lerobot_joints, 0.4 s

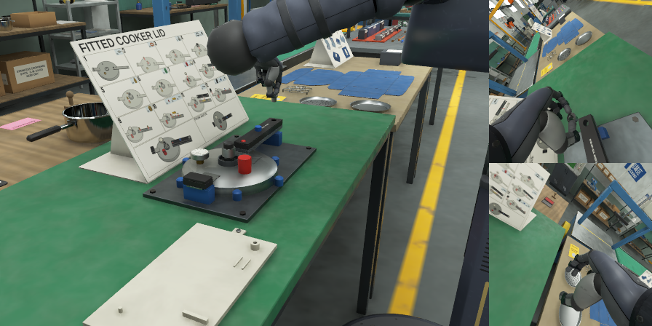R joints 86 102 -79 124 -101 62 -154, 419 -437 311, 0 0 -100, 100 0 0, 40, tips 15 19 124, 24 75 125, 6 74 125, -10 40 66, -21 39 60. L joints 63 28 -79 98 70 -54 -5, 492 -23 136, -1 0 -100, -31 95 1, 7, tips 18 -31 107, 19 -61 108, 6 -45 63, -10 -42 56, -21 -41 51. Torso joints 816. Camera -139 1005 457, 53 -75 -39, -82 -58 -1
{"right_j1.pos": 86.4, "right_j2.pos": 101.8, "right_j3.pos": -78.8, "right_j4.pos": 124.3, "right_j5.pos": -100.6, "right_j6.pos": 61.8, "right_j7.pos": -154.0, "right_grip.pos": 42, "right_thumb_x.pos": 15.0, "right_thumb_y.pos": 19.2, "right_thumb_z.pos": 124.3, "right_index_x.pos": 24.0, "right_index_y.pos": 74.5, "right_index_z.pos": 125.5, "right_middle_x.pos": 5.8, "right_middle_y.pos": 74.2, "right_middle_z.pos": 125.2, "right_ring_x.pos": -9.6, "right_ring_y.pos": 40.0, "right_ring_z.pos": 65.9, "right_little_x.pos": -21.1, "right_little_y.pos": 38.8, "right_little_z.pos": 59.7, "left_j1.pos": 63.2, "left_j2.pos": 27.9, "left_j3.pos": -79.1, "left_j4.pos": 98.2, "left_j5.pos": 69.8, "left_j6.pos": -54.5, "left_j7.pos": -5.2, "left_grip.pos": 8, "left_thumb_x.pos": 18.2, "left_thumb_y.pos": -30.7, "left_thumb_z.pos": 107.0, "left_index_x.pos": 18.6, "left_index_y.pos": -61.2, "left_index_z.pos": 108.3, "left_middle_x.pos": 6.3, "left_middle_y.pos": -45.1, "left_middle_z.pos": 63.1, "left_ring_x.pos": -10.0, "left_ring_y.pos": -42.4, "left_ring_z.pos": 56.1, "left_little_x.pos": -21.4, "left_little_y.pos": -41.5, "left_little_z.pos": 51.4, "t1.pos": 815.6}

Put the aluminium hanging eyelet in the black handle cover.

{"right_j1.pos": 86.3, "right_j2.pos": 101.9, "right_j3.pos": -78.9, "right_j4.pos": 124.3, "right_j5.pos": -100.6, "right_j6.pos": 61.6, "right_j7.pos": -154.1, "right_grip.pos": 42, "right_thumb_x.pos": 15.2, "right_thumb_y.pos": 18.8, "right_thumb_z.pos": 124.3, "right_index_x.pos": 24.0, "right_index_y.pos": 74.6, "right_index_z.pos": 125.5, "right_middle_x.pos": 5.8, "right_middle_y.pos": 74.2, "right_middle_z.pos": 125.1, "right_ring_x.pos": -9.7, "right_ring_y.pos": 40.0, "right_ring_z.pos": 65.4, "right_little_x.pos": -20.8, "right_little_y.pos": 38.8, "right_little_z.pos": 59.7, "left_j1.pos": 59.7, "left_j2.pos": 26.9, "left_j3.pos": -81.8, "left_j4.pos": 94.0, "left_j5.pos": 67.8, "left_j6.pos": -49.1, "left_j7.pos": -8.1, "left_grip.pos": 0, "left_thumb_x.pos": 18.8, "left_thumb_y.pos": -38.6, "left_thumb_z.pos": 102.9, "left_index_x.pos": 19.9, "left_index_y.pos": -52.4, "left_index_z.pos": 104.0, "left_middle_x.pos": 6.3, "left_middle_y.pos": -45.2, "left_middle_z.pos": 63.0, "left_ring_x.pos": -10.2, "left_ring_y.pos": -42.6, "left_ring_z.pos": 55.7, "left_little_x.pos": -21.0, "left_little_y.pos": -41.5, "left_little_z.pos": 51.5, "t1.pos": 816.2}
